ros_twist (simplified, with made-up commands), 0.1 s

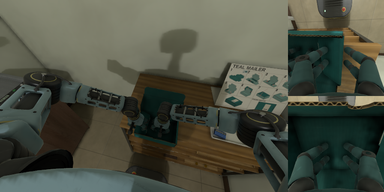R 394 -21 878, 0 0 -100, 2 100 0, 35, tips 19 -26 131, 19 26 131, -19 26 131, -19 -26 131. L 369 106 920, 5 -13 -99, 4 99 -13, 38, tips 19 27 131, 19 -27 131, -19 -28 131, -19 28 131. Base. Camera 122 18 1546, 59 14 -79, 23 -97 0

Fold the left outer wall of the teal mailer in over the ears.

right_twist: {linear: {x: 0.000, y: 0.000, z: 0.000}, angular: {x: 0.00, y: 0.00, z: 0.00}}
right_gripper: {position: 0.042}
right_thumb: {thumb_x: 0.000, thumb_y: 0.000, thumb_z: 0.000}
right_index: {index_x: 0.000, index_y: 0.000, index_z: 0.000}
right_middle: {middle_x: 0.000, middle_y: 0.000, middle_z: 0.000}
right_ring: {ring_x: 0.000, ring_y: 0.000, ring_z: 0.000}
left_twist: {linear: {x: 0.000, y: 0.009, z: -0.052}, angular: {x: 0.19, y: -0.01, z: 0.01}}
left_gripper: {position: 0.031}
left_thumb: {thumb_x: 0.000, thumb_y: -0.018, thumb_z: 0.000}
left_index: {index_x: 0.000, index_y: -0.016, index_z: 0.000}
left_middle: {middle_x: 0.000, middle_y: 0.016, middle_z: 0.000}
left_ring: {ring_x: 0.000, ring_y: -0.020, ring_z: 0.000}
cmd_vel: {linear: {x: 0.000, y: 0.000}, angular: {z: 0.00}}
